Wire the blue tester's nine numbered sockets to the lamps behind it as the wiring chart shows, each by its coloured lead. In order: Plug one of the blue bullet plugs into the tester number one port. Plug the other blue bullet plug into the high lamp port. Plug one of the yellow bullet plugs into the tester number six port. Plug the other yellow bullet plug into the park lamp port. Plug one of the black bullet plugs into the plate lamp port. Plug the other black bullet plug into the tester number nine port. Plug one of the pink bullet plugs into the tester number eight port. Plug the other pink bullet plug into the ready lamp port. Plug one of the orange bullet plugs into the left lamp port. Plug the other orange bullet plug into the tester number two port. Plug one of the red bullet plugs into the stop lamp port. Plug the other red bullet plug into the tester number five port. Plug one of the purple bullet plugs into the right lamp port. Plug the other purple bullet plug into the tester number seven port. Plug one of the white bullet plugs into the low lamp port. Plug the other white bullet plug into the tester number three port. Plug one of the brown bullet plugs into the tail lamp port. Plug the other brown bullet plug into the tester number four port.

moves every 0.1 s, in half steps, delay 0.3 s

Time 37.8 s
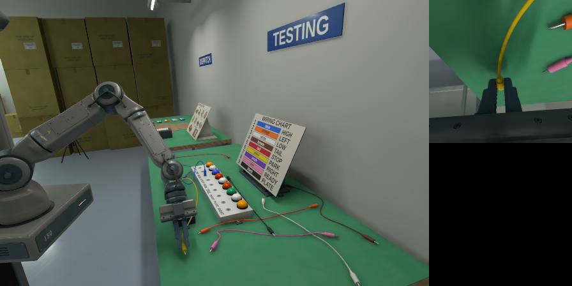C516 R471618398517581444596499528010e404508458

R513416572535500511500
R517434587537500513500
R517450601537498513500
R519470607537498513500
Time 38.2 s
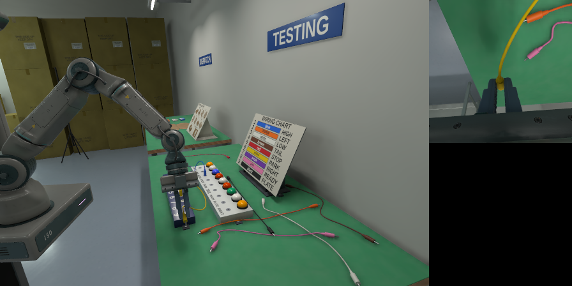C516 R473598409510593464596501529010e396493443

R521482609537500513500
R521492609537500513500
R521496609538498512500
R521496609538498512500
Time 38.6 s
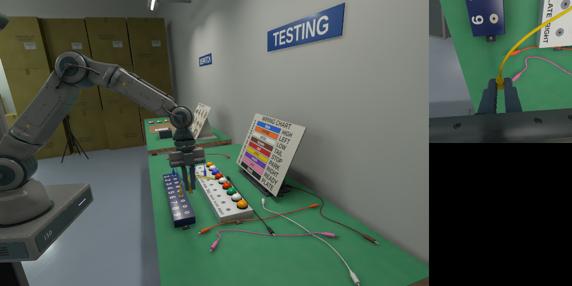C516 R477588433500600493595502530010e397493439

R522496608538498512500
R522498608537500513500
R522498608538500512500
R521500606538500512500
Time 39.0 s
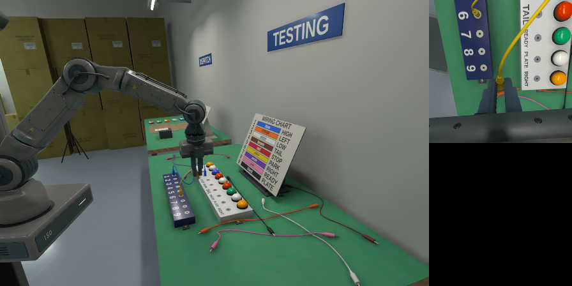C516 R481587456491598520595502532010e404499438

R520506605538498512500
R520522602537498510500
R520540595537500510500
R516562573535500511500
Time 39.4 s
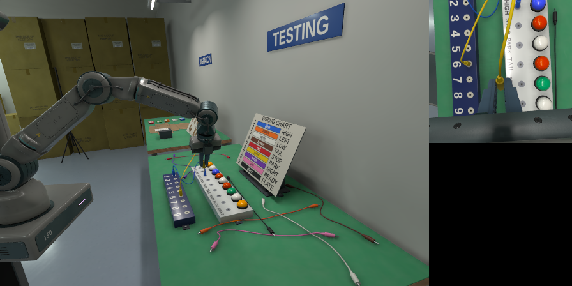C516 R485586476484589542594502533010e413511437

R511578549533500511500
R507578527528500507500
R504568512521500505500
R501552502512500503500
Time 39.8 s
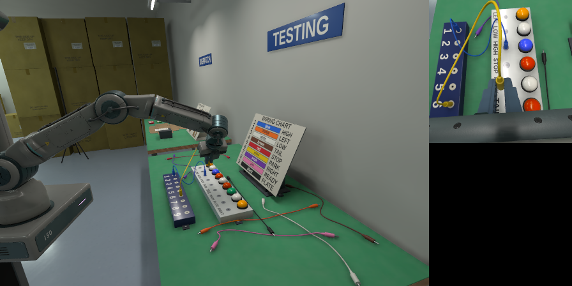C516 R489596494476574563594501534010e422528437

R500538500
R502518499
R500506500
hold
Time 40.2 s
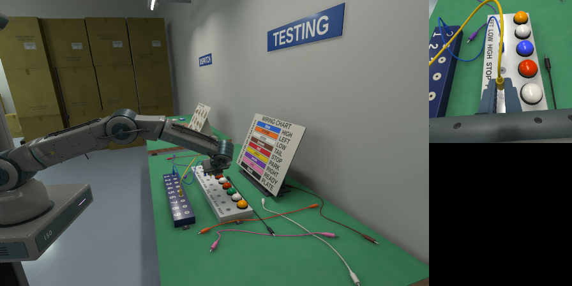C516 R490609496474564572594500534010e426539434

hold
R499506498502500499500
R497514500
R499518498
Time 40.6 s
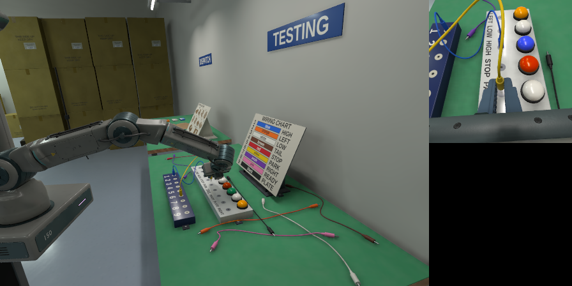C516 R490610496474564572594499534010e426539435

R500516500
R500518500
R498522501
R498528501
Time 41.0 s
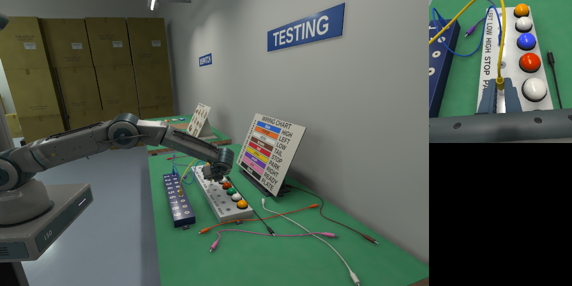C516 R490613496474563573594499534010e427541434

R499536498
R499546498496500501500
R499548498493500500500
R499552498
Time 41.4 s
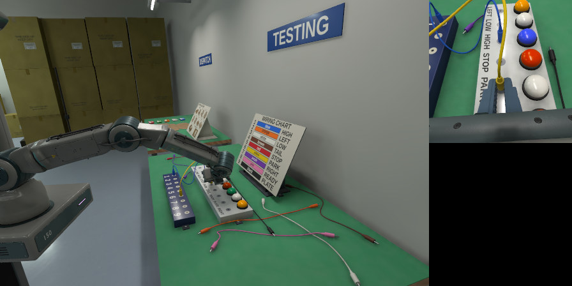C516 R490617496474562574594498534010e427544434

R500554500490502500500
hold
hold
R498534501490500500500
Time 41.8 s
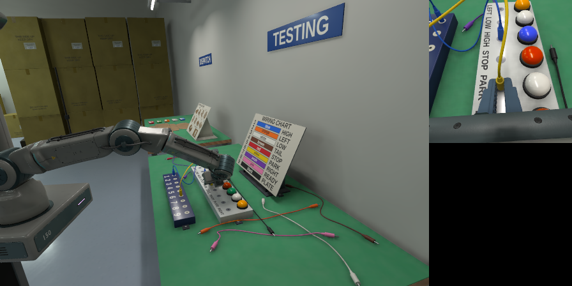C516 R490618496474561575594498534010e428546434

R498520501493500500500
R498506501
R498496501496500501500
R497492500
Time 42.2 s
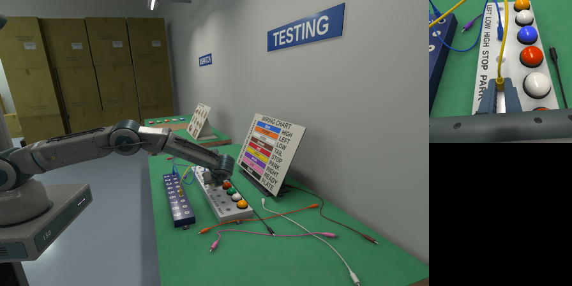C516 R490618496474562574594498534010e428545434

hold
hold
hold
R499492498501500502517
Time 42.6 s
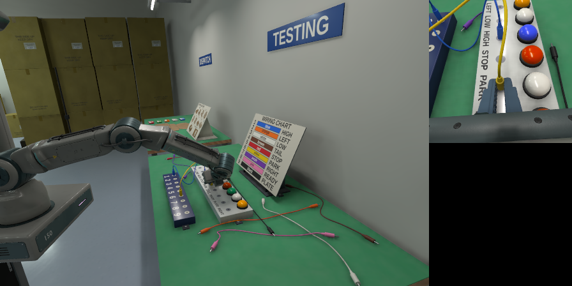C516 R490618496474564573594499534010e427543434

hold
R499494498
hold
R500498497
R505484484
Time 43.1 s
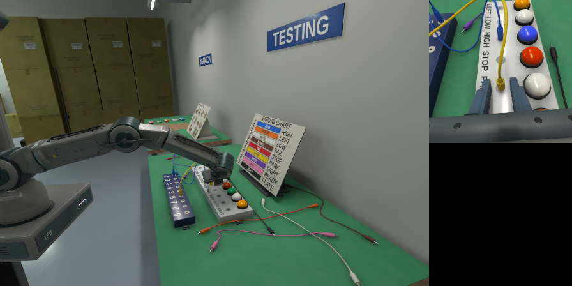C516 R489617496474563573594499534027e427543434

R512466469
R517448455501496494500
R517438453502490486500
R513448463505484479500
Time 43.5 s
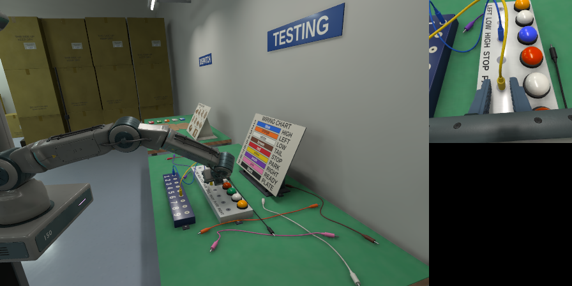C516 R491614493474563573594499534027e427542432

R507466480505478474500
R503480488503476470500
R503478490505476469500
R502478489505476469500
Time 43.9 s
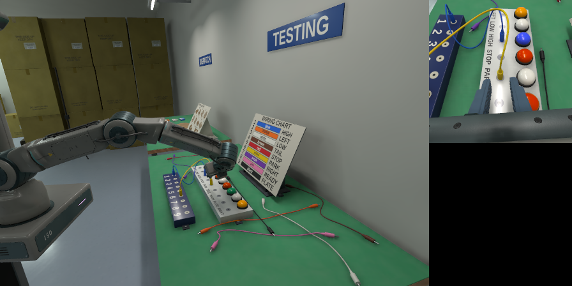C516 R493603485475565572589485544027e426537428

R502480489503476470500
R499480488503474470500
R496480488503474470500
R493480488504474472500
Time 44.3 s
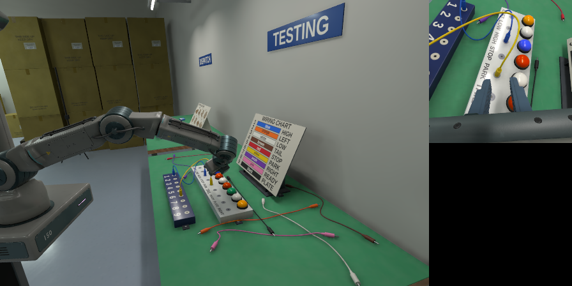C516 R494599483478568570574465558027e424532427

R489482488504474472500
R486484491503474470500
R483486490503474470500
R480486490501474472500
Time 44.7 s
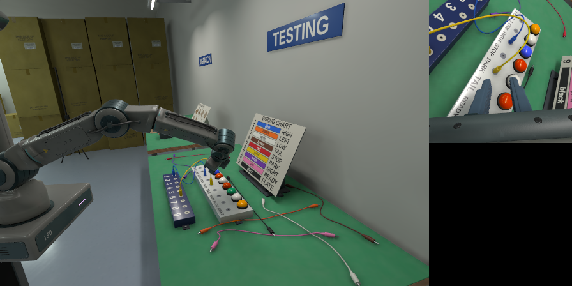C516 R493595481480570568555451567027e422526425

R480490490501474472500
R480492493501472472500
R478494491503472473500
R477494492503472473500
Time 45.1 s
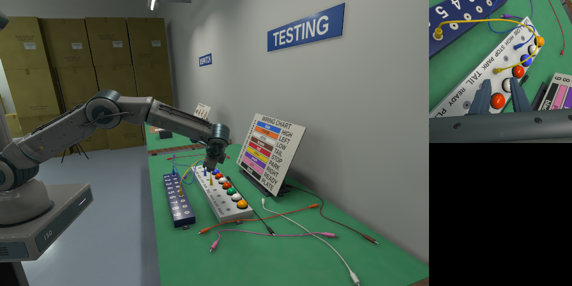C516 R489592479483573566529440575027e418518422

R476496495501472472500
R476496495500472473500
R476496495500472473500
R476498495501472474500
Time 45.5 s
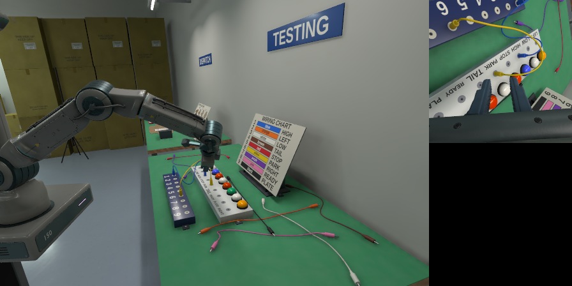C516 R484591477485576564500436576027e414511419

R476498495501472474500
R476500495498472474500
R478500497498472474500
R476500495498472474500
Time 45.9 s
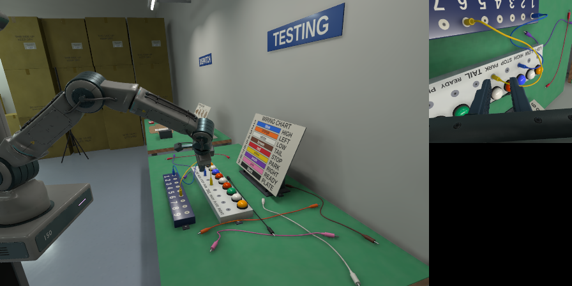C516 R479591476487578561472438573027e410506417

R476498495499470476500
R476498495499470476500
R478500494498470474500e479480495
R477500492498470474500
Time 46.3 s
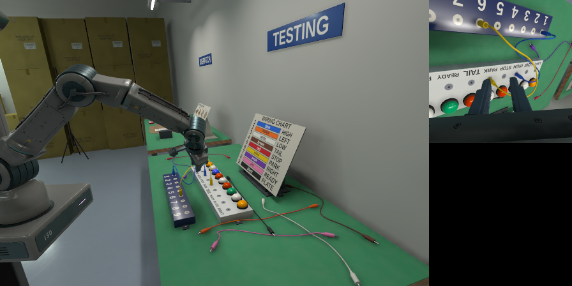C516 R474591475491581558446447565027e406501415

R476498495498470474500
R477498492498470477500
R477500492498470477500
R477500492497470475500
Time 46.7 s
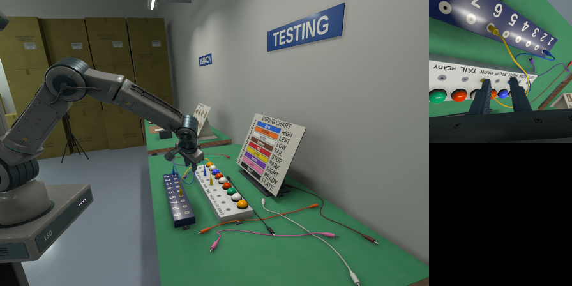C516 R469590474494583555421462548027e402497413

R478498491497470475500
R478498491496470478500
R480500490496470478500
R480500490496472478500
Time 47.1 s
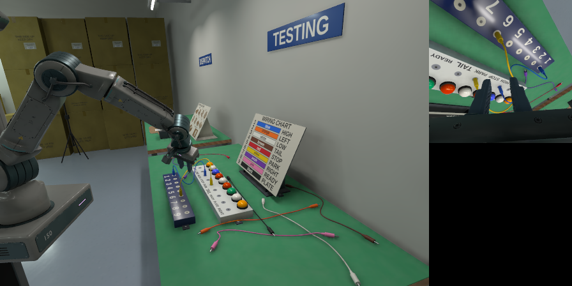C516 R464590473497585553408477532027e398493410

R479500488496474481500
R478500487498480487500
R479500485498486491500
R487500489
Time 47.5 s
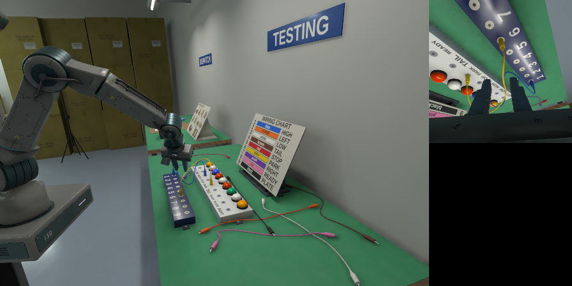C516 R460590470501587550401495510027e394490408

R495500496499498498500
hold
hold
B501500501
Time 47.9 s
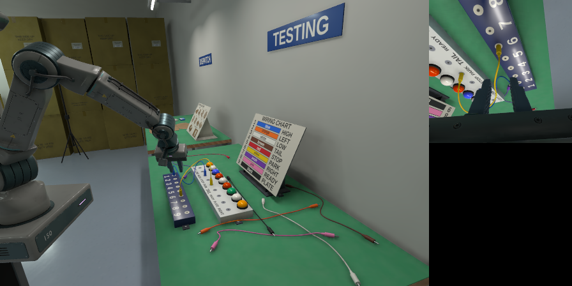C516 R457590468501587549400499503027e391489406

B508500510
B521500526
R502502503 B536501546
B547503560
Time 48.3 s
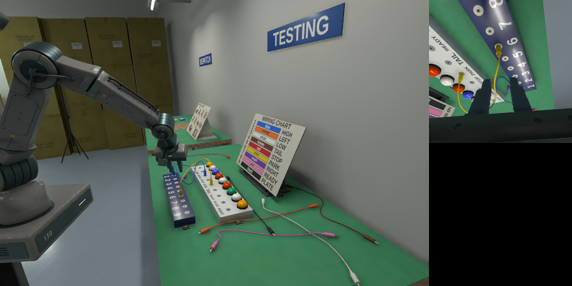C516 R457590468501587549400500503027e393489407

R501500504 B552503567
B552503564
B547503557
R499500498 B538502547
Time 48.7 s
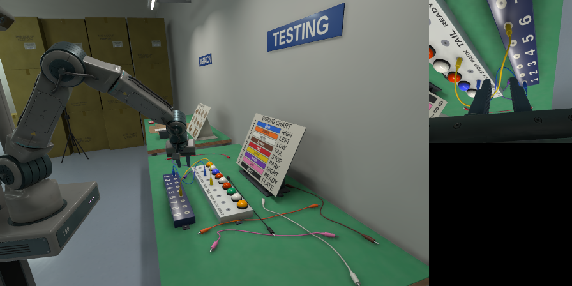C516 R466590492493587548401499487027e412489420

B524501529
R498498497 B511501510
R501498494 B511500499
R500498497 B523500497
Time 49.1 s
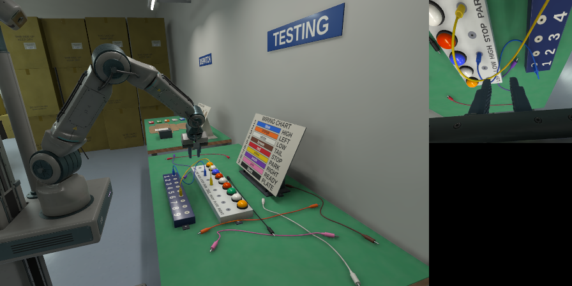C516 R472591513486587547404499473027e428489435

B540500498
B551500498
B556500498
B554500498
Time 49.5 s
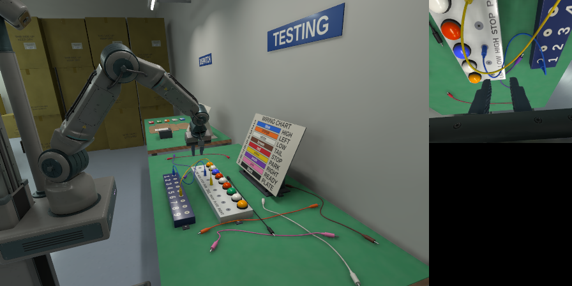C516 R481590516487587547404500473027e437489438

B546500498
B533500498
B517500499
hold
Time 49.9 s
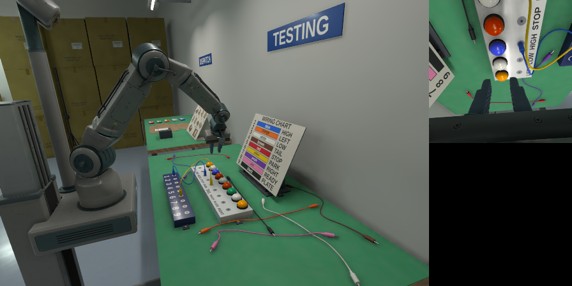C516 R501590522486587547404499473027e459489444

hold
hold
hold
hold
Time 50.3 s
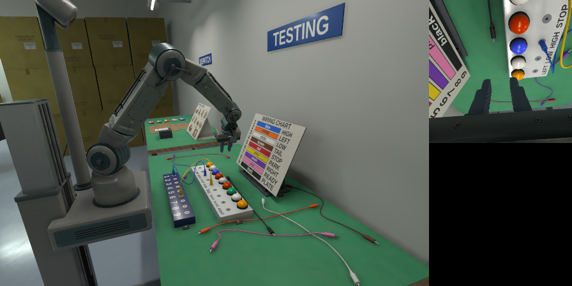C516 R507590523487587547404499474027e463489445

hold
R503518500 B500500500
R506538501
R508560501
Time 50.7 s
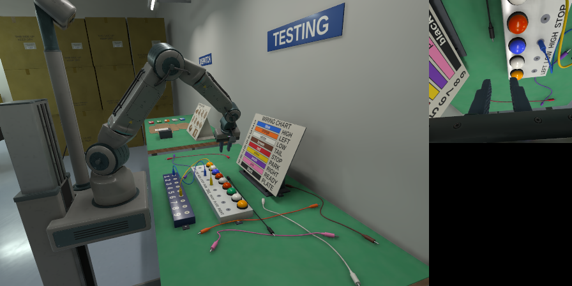C516 R507590523487587547404499474027e463489445

R510574500502500499500
R511580502
R511576502503500500500
R508560501
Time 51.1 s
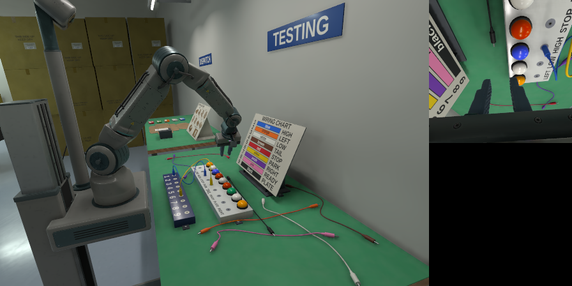C516 R509602523487587547404500474027e470495446

R507542500
R503520500
hold
R499500498
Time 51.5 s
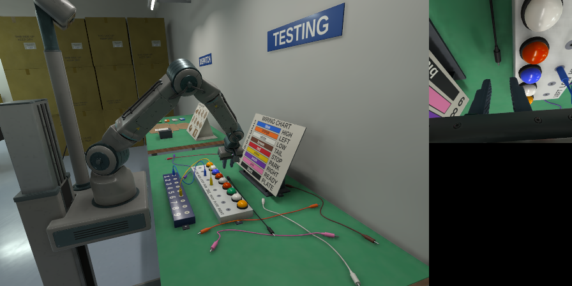C516 R510614524486586549404500473027e478504446

hold
R500502500500500500492
R501516502
R501530502
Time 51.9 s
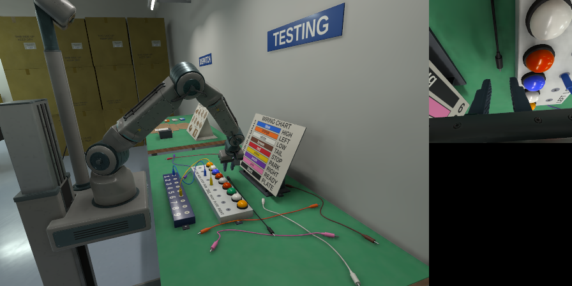C516 R511616524487586548404500474027e478504446

R500540503500502500500
R498538501
R498534501
R500528500
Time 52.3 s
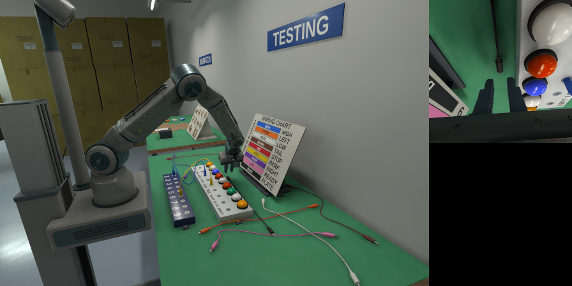C516 R511621524487586549403500474019e481508446

R500522500
R500514500
R500506500
hold
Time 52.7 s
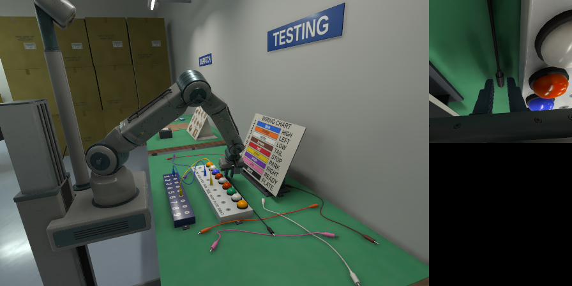C516 R511628524487586549403500474019e484512447

R500502500500500500481
hold
hold
hold
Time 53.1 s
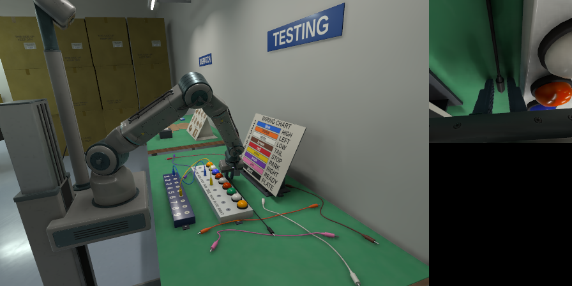C516 R510628524487586549403500474011e484512447

hold
hold
R500484493499500498500
R499462486496500498500
R497436480487498492500
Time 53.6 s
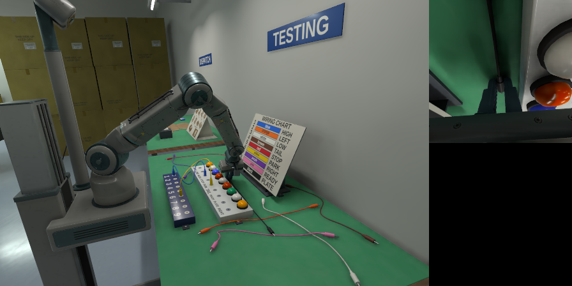C516 R511628524487586549403500474010e484513447

R498424477476496488500
R495416474469496485500
R496416468468496484500
R498418460467496482500
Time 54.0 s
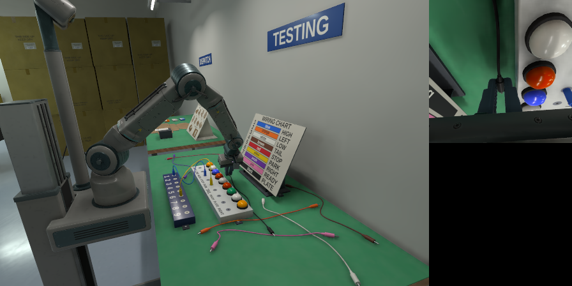C516 R510615520492592538404503472010e475500450

R496424451465496483500
R494434445465496483500
R494444438465496483500
R493454430467496485500
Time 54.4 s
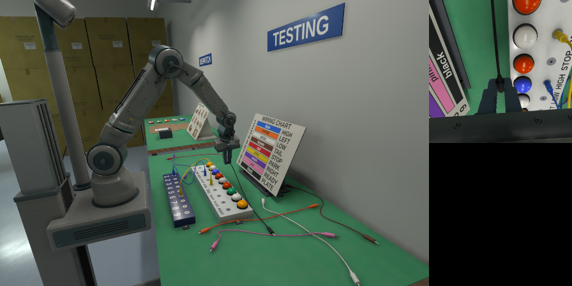C516 R509598510504599515405508468010e456485459

R491464427465496486500
R492476424465496486500
R492484424464496484500
R490490423465496486500
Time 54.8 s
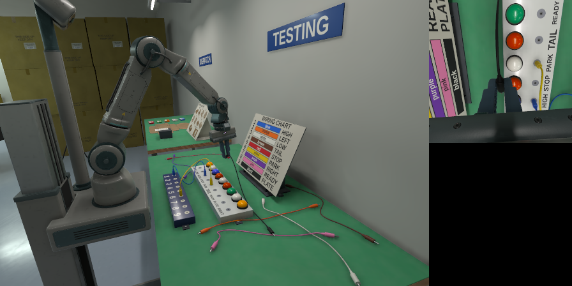C516 R508589498514599494407510464010e443478461

R490494423465496486500
R490496423465496486500
R489500424465496486500
R488508427463496487500
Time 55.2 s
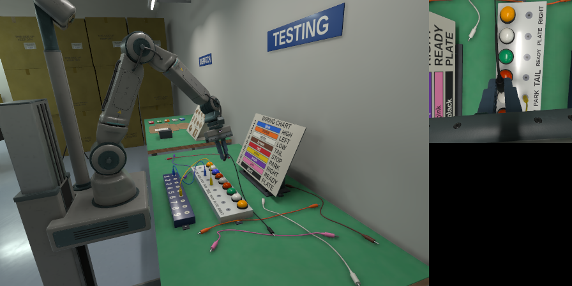C516 R506587481525592470410510458010e436476462

R491518430463496487500
R491532437465498489500
R491544444466498488500
R492556459466496488500
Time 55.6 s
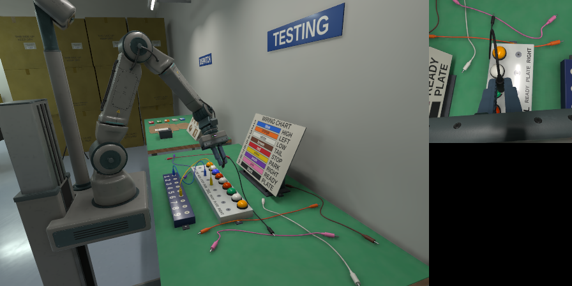C516 R504589465534578448412508453010e436476465

R494564475467496489500
R496562488473498490500
R499556496480500493500
R499544498486500495500
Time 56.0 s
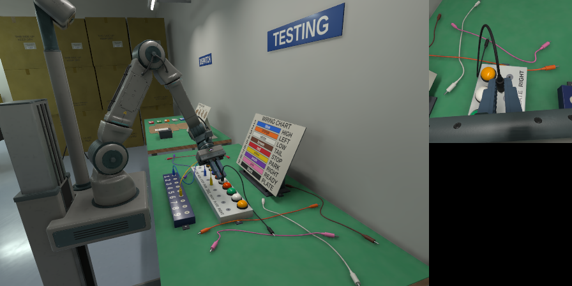C516 R502602456542558430413502450010e446485478

R499534498
R499518498
R499506498500500500500
hold
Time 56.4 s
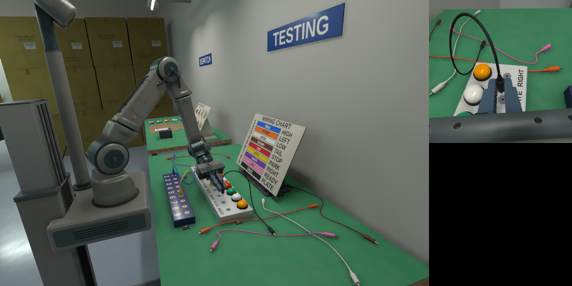C516 R502610455544550426414501450010e454496489

hold
hold
hold
hold
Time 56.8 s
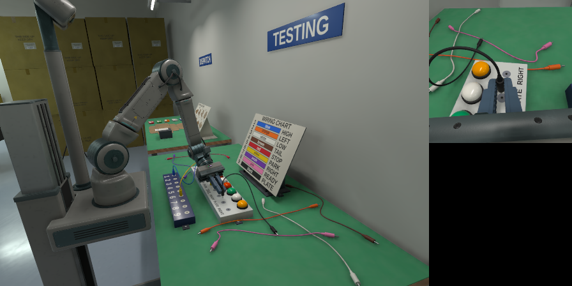C516 R502611455544550425414501450010e455497489

hold
hold
R501508502
R501514502
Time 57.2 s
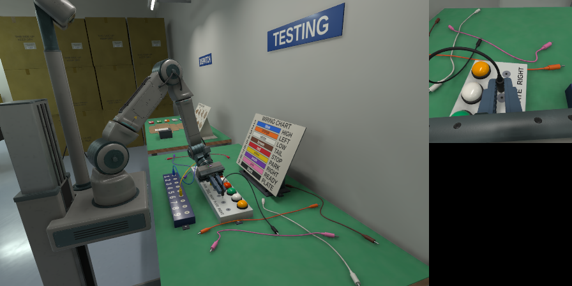C516 R502611455544550426414501450010e455497489

R501516502501500502500
R501516502e505514514
R500518500
R500520500
hold
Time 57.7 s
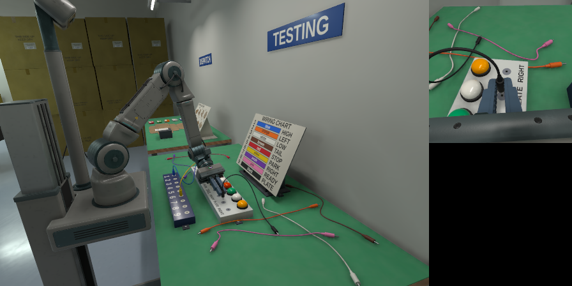C516 R502614455544551426414501450010e456499491

R500506500
hold
hold
R500516500
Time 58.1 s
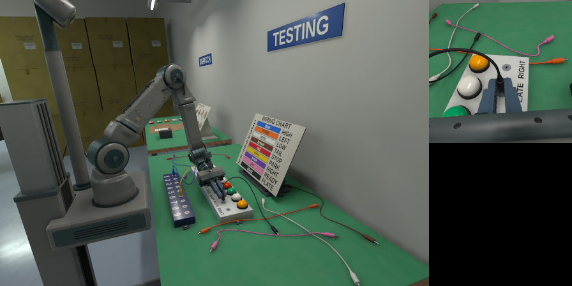C516 R502616455544550425414501450010e457501493

R500528500
R500530503502500503500
R501530502506500505500
R501532502
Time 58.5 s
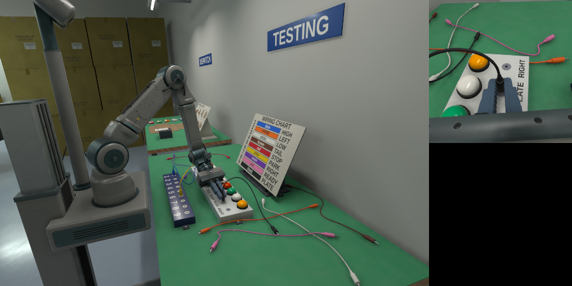C516 R502617455544549425413501450010e458503494

R501528502
hold
hold
R500520500
